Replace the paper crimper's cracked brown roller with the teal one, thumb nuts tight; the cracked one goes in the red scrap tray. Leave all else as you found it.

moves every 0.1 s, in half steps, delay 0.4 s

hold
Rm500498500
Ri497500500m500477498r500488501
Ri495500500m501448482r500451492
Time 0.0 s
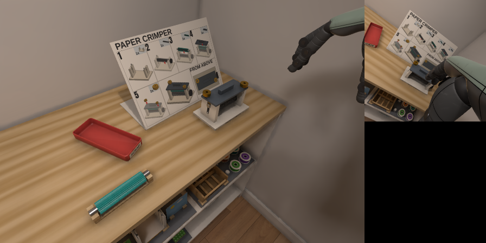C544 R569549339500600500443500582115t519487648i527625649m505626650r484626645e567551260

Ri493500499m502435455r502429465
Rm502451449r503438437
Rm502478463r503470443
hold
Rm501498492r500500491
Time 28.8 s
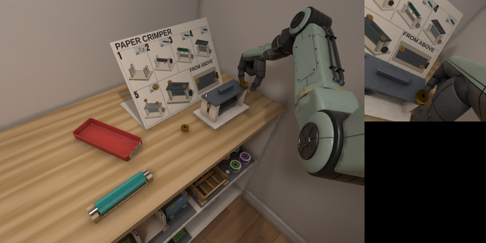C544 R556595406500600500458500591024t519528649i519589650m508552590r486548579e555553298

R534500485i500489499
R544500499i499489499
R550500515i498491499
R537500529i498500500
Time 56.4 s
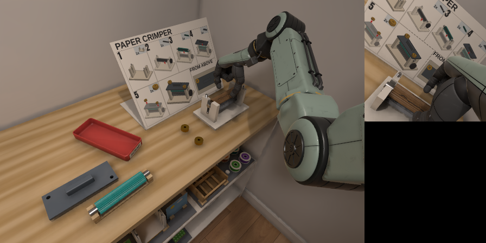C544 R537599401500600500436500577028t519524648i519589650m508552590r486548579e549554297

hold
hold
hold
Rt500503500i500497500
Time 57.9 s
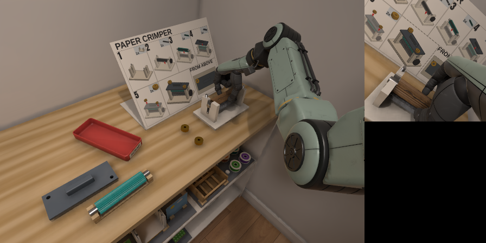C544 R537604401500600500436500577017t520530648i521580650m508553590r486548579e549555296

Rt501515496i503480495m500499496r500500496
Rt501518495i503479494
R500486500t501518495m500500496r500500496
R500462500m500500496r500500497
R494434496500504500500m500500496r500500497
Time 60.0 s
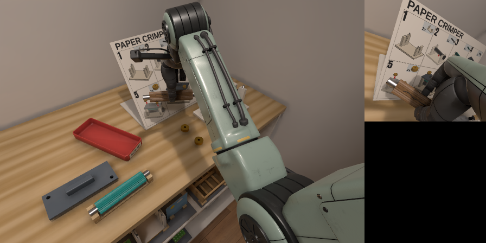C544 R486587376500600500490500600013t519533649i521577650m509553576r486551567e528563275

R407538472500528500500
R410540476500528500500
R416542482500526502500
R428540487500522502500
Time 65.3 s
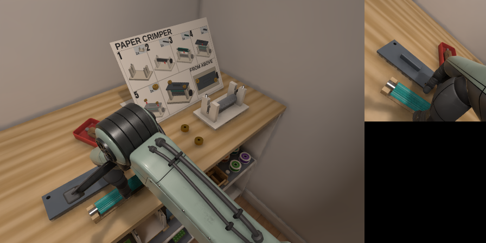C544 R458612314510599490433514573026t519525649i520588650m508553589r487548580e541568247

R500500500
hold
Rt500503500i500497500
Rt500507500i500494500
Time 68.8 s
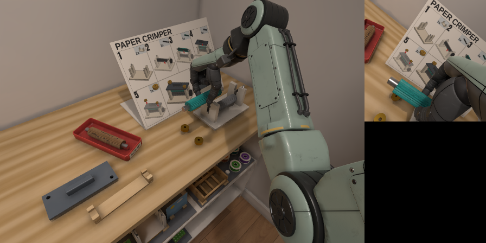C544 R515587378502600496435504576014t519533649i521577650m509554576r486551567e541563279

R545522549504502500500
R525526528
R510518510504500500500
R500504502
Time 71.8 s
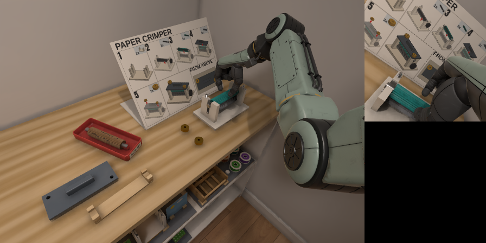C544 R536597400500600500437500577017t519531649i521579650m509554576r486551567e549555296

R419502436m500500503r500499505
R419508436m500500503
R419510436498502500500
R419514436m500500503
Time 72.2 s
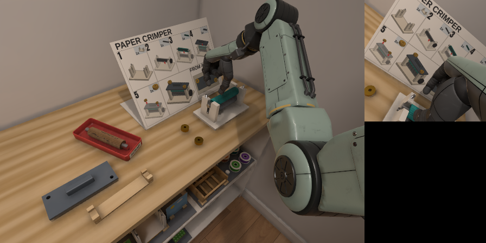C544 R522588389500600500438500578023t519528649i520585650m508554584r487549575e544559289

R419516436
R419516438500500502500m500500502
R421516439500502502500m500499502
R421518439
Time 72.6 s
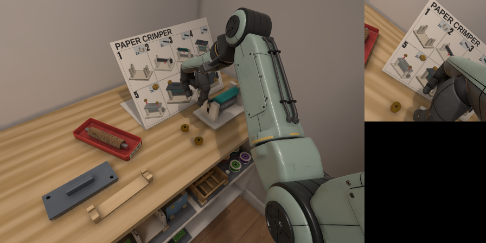C544 R504590375501600500439500579023t519528649i520585650m508553587r487549579e539563276

R421520437
R421520437498500502500
R421518437498502502500
R419518438
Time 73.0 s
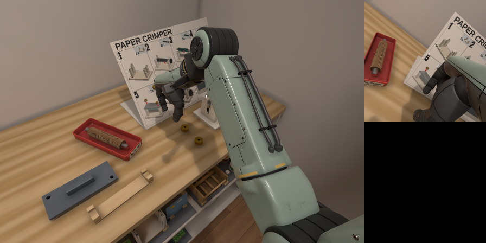C544 R486594361500600500440500580022t519528649i520585650m508552589r487549579e536566265

R421520439
R421518439
R421518439500502502500
R421520439
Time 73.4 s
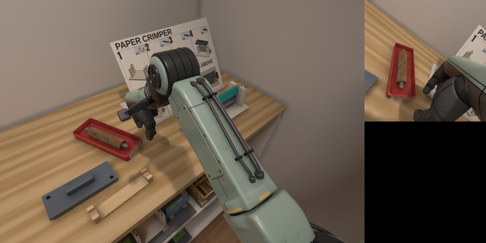C544 R468598347500600500441500581022t519528649i520585650m508552590r487549579e535567258

R421518439
R425516441500502500500
R431516445
R445514457
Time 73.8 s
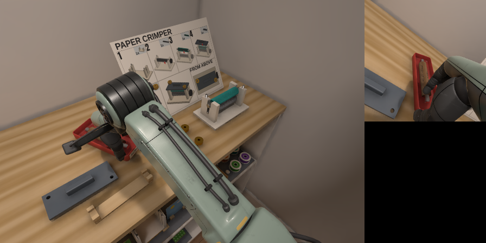C544 R451602333500600500442500581022t519528649i520585650m508552590r487549579e533567255

R461508469
R480504484
hold
hold
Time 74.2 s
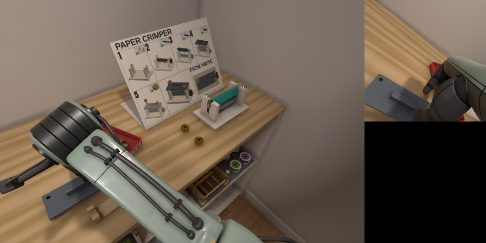C544 R434606320501600500443500582022t519528649i520585650m508552590r487549579e528567255

hold
R500512500t500501500i500498500
R500524500
R500530502t501508499i501492499m500500498r500500499
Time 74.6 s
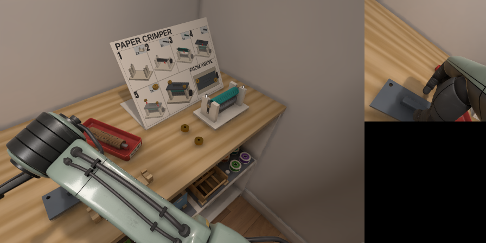C544 R431607317500600500443500582022t519528649i520585650m508552590r487549579e526566255

R500530502t500502500i500497500m500501500r500500501
R500526500500500502500t501505499i501495499m500500499r500499500
R502520498t501510498i502490498m500500497r500500497
R502510500t500499500i500501500m500500501r500500501
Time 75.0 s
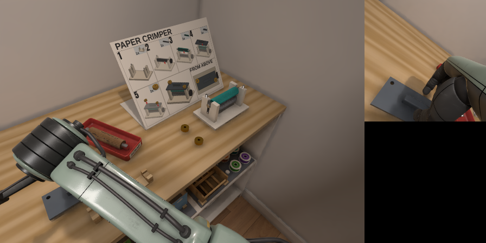C544 R431610317500600500443500582020t519528649i520584650m508552590r487549579e526567255

R500502500r500500501
hold
hold
Rt500500501i500499500
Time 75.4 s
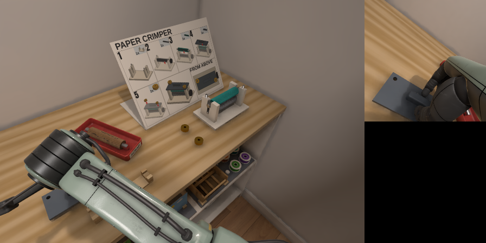C544 R431616317500600500443500582007t520537647i522575649m508552587r487548578e527567254

Rt500504500i500496500
Rt500505500
Rt500505500i500496500
Rt500504500i500496500
Rt500503500
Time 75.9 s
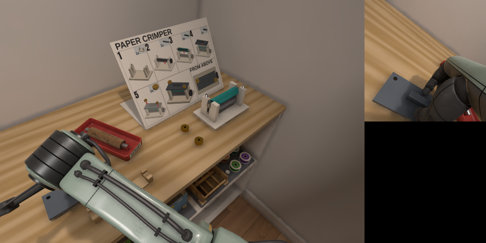C544 R431616317500600500443500582016t520531649i521580650m508552590r487548580e527567254

Rt500504500i501496500
Rt500504500i501496500
Rt500504500i501496500
Rt500499500i500496500
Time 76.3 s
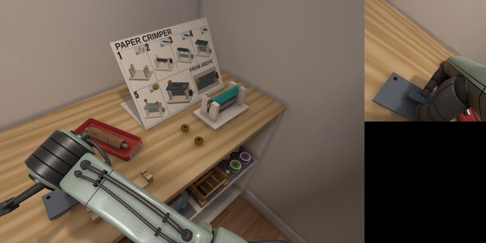C544 R431616317500600500443500582008t520537649i521575650m508552590r487548580e527567254

Rt500506498i500495498m500500499r500500499
Rt501513496i502488496m500499496r500500497
R500496500t502520493i503483493r500500496
R504474502t502519494m500500496
R510450508m500500496r500500496
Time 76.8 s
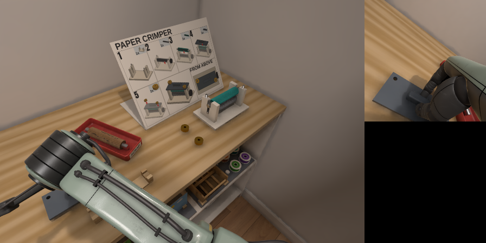C544 R431616317499600500443500582004t520539649i522572650m508552590r487548580e527567254

R528438523i503483494m500500496
R549434539m500500496r500500497
R565442549m500500496r500501497
R573454557
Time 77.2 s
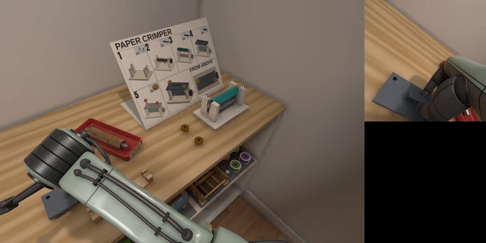C544 R431614318500600500443500582001t520541648i522570650m508552586r487548576e527567254

R577464561m500500496r500501497
R577468561
R579472559m500501497r500501497
R579474561
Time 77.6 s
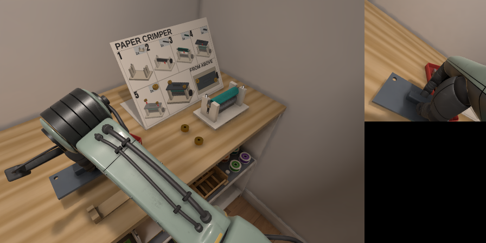C544 R440600325499600500442499582001t520541648i522571650m508552581r487548572e529567255

R579478561
R579478563m500501499r500502499
R581480564
R581480564
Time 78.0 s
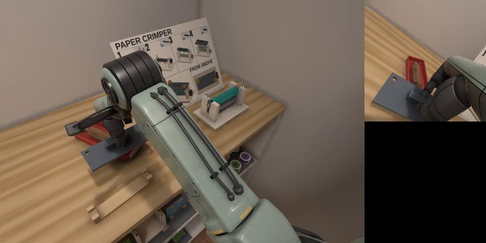C544 R458593339499600500442500582001t520541648i522571650m508552577r487550569e533567257

R581482562
R579482561
R579484561
R581484562
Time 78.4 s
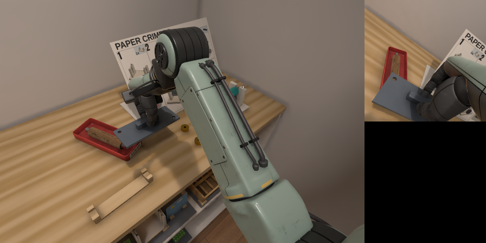C544 R475589353499600500442500582002t520541648i522571650m508554576r487552567e534567262

R581484564
R581484564
R581488564
R581490564
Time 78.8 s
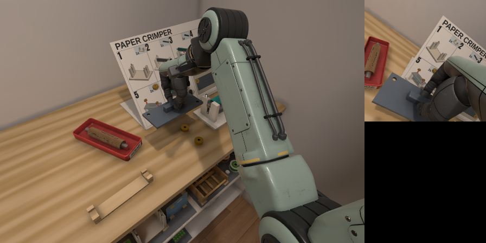C544 R493585367499600500442500582002t520541648i522571650m508554576r487552567e536565270

R581492562
R581494562
R577502559
R569508553
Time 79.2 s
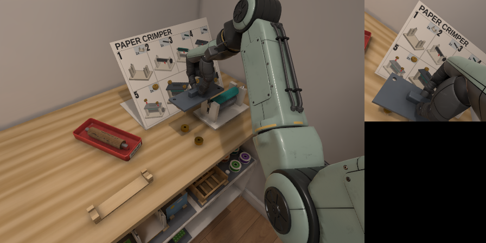C544 R511583381499600499442500582002t520541648i522571650m508554576r487552567e540562282

R549518537
R528524523
R512516508
hold
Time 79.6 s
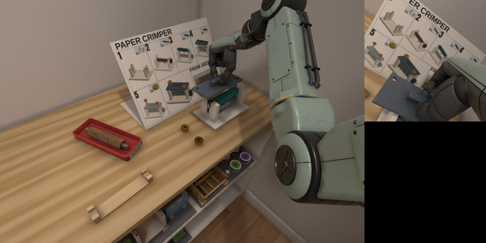C544 R529583395499600499442500582002t520541648i522571650m508554576r487552567e546556294

hold
hold
R500498500
R500504500502502500500
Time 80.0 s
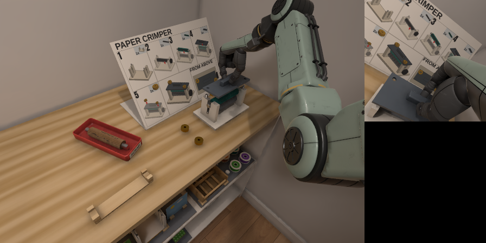C544 R537587401499600499442500582002t520541648i522571650m508554576r487552567e549554298

R500514498504504500500t503517494
R498522494504504500500
R498526496504504502500
R500524500
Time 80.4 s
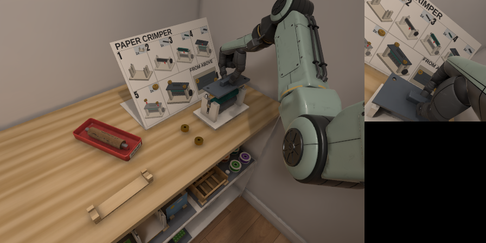C544 R537587401499600500443500582002t520541648i522571650m508554576r487552567e549554297

R500522500
R500514500
hold
hold
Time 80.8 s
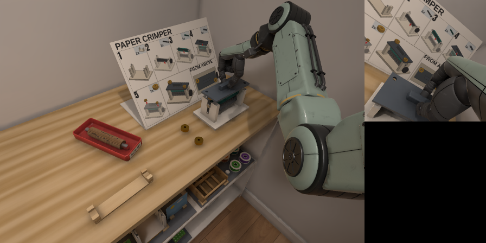C544 R537592401499600503445497584002t520542648i522571650m508554576r487552567e549556294

hold
Rt503513496i502487495
Rt501504499i501496499
R500496500t500499500i500501500
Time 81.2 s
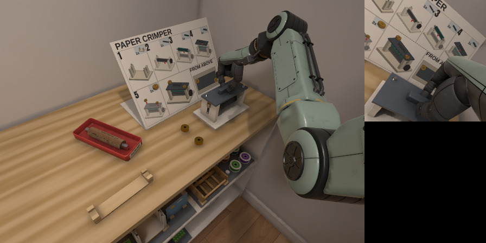C544 R537595401498600503445497584002t520541648i522571650m508554576r487552567e549556293

R500490500
R500472500t500499500i500501500
R496454494500496500500i500501500
R479452472500488498500t500497500i499503500m500500501r500499501
R459466447498480498500t500493500i499507500m500499506r500498506
R447494431496474500500t500490500i498510500m500499507r500497508
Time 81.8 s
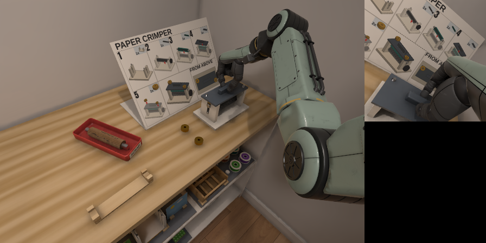C544 R537594401498600503445497584005t520539648i522572650m508554576r487552567e549556293

R445522425496472500500t500491500i498509500m499499509r500497508
R449546425498474500500t500494500m499500505r500499506
R455558429498474500500i499503500m500501504r500500504
R461564431496472500500m500500503r500500503
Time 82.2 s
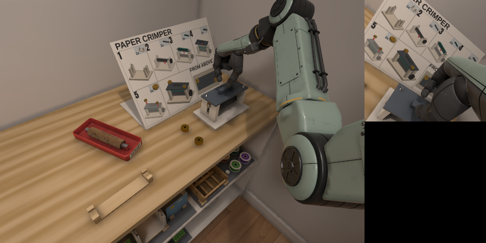C544 R531585393499600503436497577011t520535648i521577650m509553579r487550571e548557292

R465568433496472500500m500500503
R467568439498476500500
R471562445498478500500m500500502
R479550456498482500500
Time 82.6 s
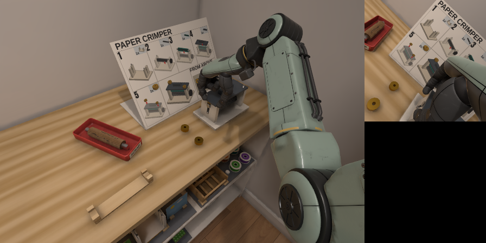C544 R520595377500600502422499562022t520528648i520585650m508553586r487549578e545562280

R487536470498488500500
R492518486
R498506496500498500500
hold
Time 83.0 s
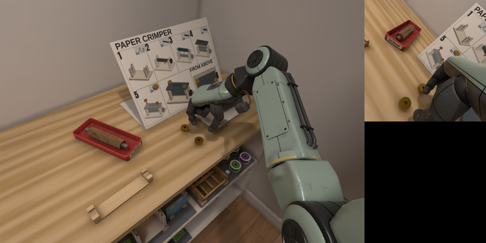C544 R513609364500600500412500547022t520528648i520585650m508553589r487548579e543565270

hold
R498514498
R496530496
R496534496
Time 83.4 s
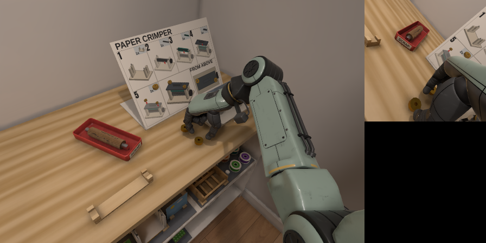C544 R512613361500600500410500543022t520528648i520585650m508552589r487548579e543566267

R498528498500500502500
R500516500
R502506500
hold
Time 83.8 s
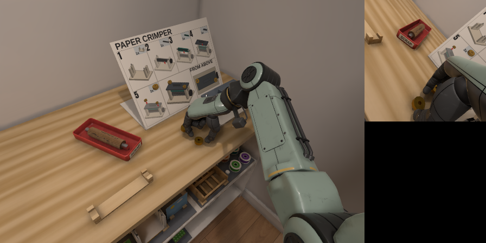C544 R511617360500600500410500543022t520528648i520585650m508552589r487548579e543566266

hold
Rt500501500i500498500
Rt500504500i501494500
hold
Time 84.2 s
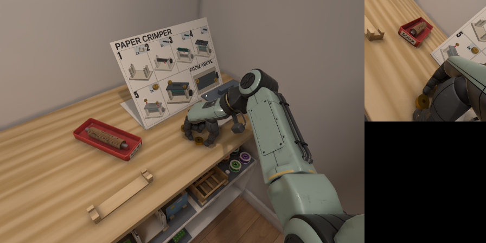C544 R511620360499600500410500543022t520528648i520585650m508552589r487548579e543566266

Ri501494500
Rt500503500i500495500
Ri500495500
Rt500503500i500497500
Rt500501500i500497499
Rt500505499i501493498m500500498r500500498
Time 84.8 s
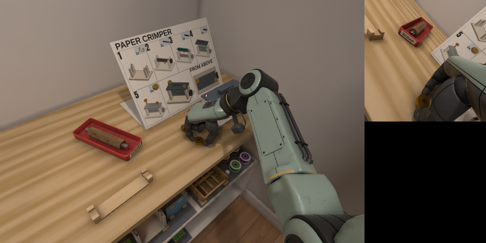C544 R511620360499600500410500543016t520531648i521580650m508553589r487548579e543566266

Rt501510498i502489497m500500496r500500496
R500496500t501511497i502489497
R502476502t501512497i502489497m500500496r500500496
R504452504i501489497m500500496r500500497
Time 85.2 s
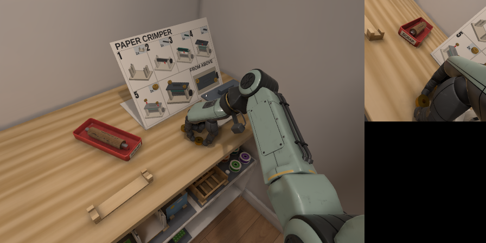C544 R511620360499600500410500543014t520532649i521577651m508553589r487548579e543566266

R514432516m500500496r500500497
R527422531m500500496r500501497
R541426547
R549434557498498500500t500511498i502488497m500500496r500501497
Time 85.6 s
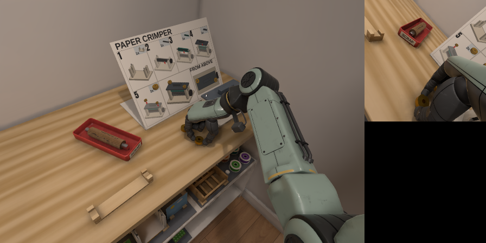C544 R512618360499600500410500543012t520533648i521576650m508553585r487548575e543566266

R553440561
R557446563m500500497r500501497
R559452565500500498500m500501498
R561454567
